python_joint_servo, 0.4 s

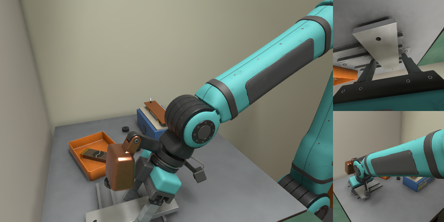R joints -31 -12 128 -3 29 5, 547 287 24, 49 27 -83, -47 88 0, 71. Camera 436 609 402, 12 -90 -42, -99 -13 0
arm.servo_j([-0.544, -0.201, 2.230, -0.055, 0.514, 0.089])
arm.gripper.move(0.071)

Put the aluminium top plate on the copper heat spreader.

arm.servo_j([-0.543, -0.200, 2.234, -0.054, 0.510, 0.088])
